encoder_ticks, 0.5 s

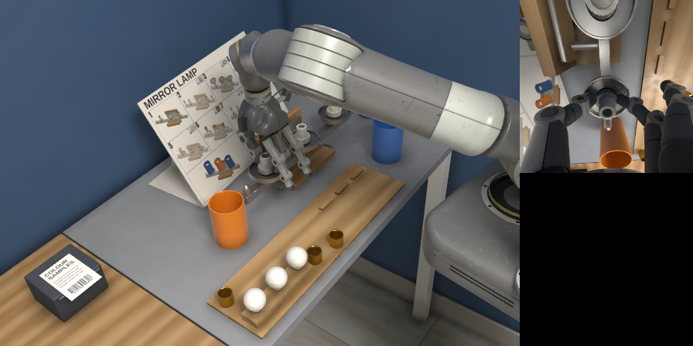R joints -53 60 -63 95 36 78 127, 624 108 108, -3 -1 -100, -100 -6 3, 32, tips 0 -28 174, 30 99 175, 0 27 177, -30 99 174. Torso joints 815. Base. Camera -240 796 948, 62 -48 -62, -66 -75 -9
1449,2735,1327,3132,2460,2931,3490,32,0,-28,174,30,99,175,0,27,177,-30,99,174,815,0,0,2048

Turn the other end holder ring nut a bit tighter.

1441,2752,1309,3127,2474,2955,3574,15,0,-8,167,30,95,176,0,-7,162,-30,95,176,815,0,0,2048
